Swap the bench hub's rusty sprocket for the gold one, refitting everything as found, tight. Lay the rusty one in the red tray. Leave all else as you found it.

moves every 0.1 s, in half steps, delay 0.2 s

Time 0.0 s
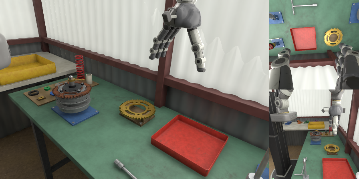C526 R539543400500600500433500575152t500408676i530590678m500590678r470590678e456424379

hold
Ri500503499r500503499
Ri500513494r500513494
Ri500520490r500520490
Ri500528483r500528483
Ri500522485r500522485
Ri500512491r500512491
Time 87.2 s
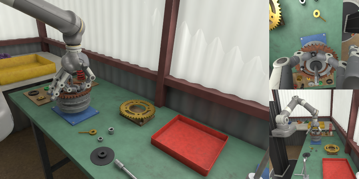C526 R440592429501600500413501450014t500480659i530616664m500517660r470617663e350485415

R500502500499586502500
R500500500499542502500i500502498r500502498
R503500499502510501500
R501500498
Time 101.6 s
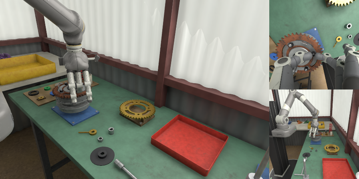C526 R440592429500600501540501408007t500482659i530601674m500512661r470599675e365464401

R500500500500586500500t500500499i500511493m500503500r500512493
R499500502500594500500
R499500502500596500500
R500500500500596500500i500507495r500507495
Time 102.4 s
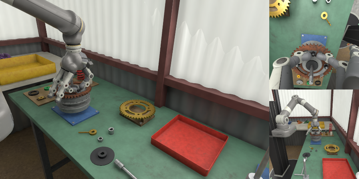C526 R440592429501600500435501424014t500480658i530617663m500517661r470615664e350483413

Ri500502498r500504497
Rt500505500i500501499m500494499
R500500500r500501499
Rt500501500
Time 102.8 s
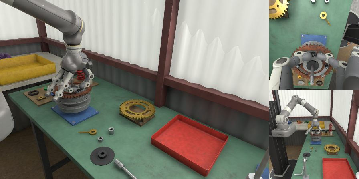C526 R440592429501600500435501424013t500480658i530622659m500517661r470624657e350484414

Rt500499500m500495500
R498500499499480502500t500502498i500501499m500496498r500501499
R500500500499442502500t500507496i500498502m500492495r500498501
R503500499500414500500t500510494i500494505m500488492r500494505
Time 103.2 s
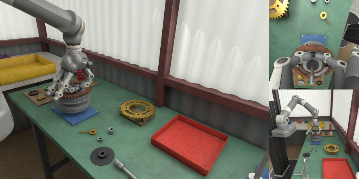C526 R440592429500600500437500422007t500481658i530623659m500511660r470622659e350484414

R501500498500406500500i500491507r500492506
R501500498500406500500t500510495i500491507m500486492r500494505
R501500498500404500500i500494504r500496503
R500500500500424500500i500497502r500498501
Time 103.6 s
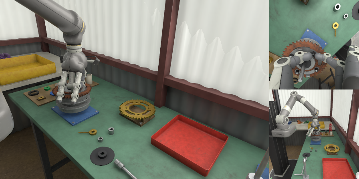C526 R440592429500600500487500401006t500482658i530616665m500512660r470614666e357473408

R500500500500462500500
hold
Ri500502499r500496503
Rr500494503
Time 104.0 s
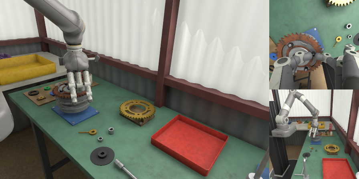C526 R441592429500600500541500409006t500482658i530606672m500512660r470608670e365465401

R501492498r500496502
R501476498r500501499
R507462492500500500500
R527456481498496499500
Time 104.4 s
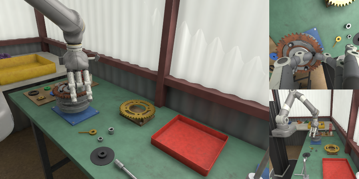C526 R441590429500600500540500408006t500482658i530608670m500512660r470600675e365464401

R549472466496494498500
R567504454496494498500
R576526447496494498500
R579532444496496498500
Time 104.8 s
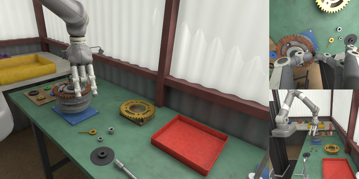C526 R448584423501600499543498410006t500482658i530608670m500512660r470603673e368461397

R577532443496496498500
R577532443498494499500
R577534443499494497500
R579532444497494497500
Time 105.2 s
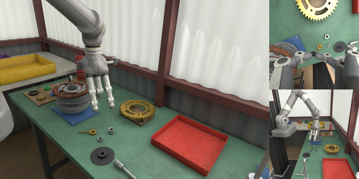C526 R466591411501600496546496412006t500482658i530608670m500512660r470603673e383463403

R577532445497496497500
R577532445497496497500
R577534445497494497500
R574540446497494497500
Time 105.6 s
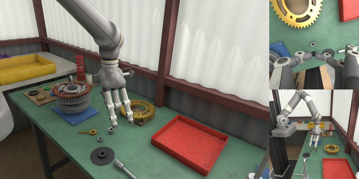C526 R483598398502600494550494414006t500482658i530608670m500512660r470603673e402467408

R565552453497494497500e575542513
R547570465497494497500
R528578479498496495500
R512570492500496496500
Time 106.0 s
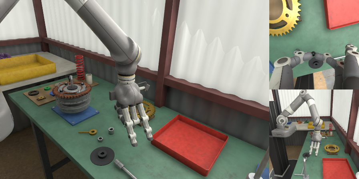C526 R499609387504600492554491416006t500482658i530608670m500512660r470603673e420475410

R503554499
R499536502
R499520502
hold
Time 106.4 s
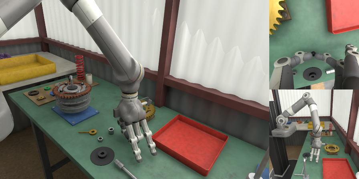C526 R501623385505599492556490418006t500482658i530608670m500512660r470603673e431484412

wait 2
Rt500508496m500489494
Rt500503499m500495498r500502499
Rt500499500m500501500r500501500
Rt500498500m500502500
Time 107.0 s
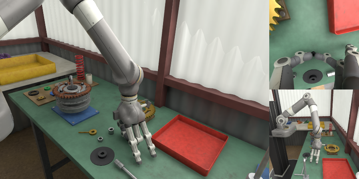C526 R501625385506599492556490418006t500482659i530608670m500512660r470603673e432485412

Rt500496500m500504500
Rt500495500i500503498m500507500r500504498
Rt500497499i500509494r500512492
Rt500499499i500508494r500515489
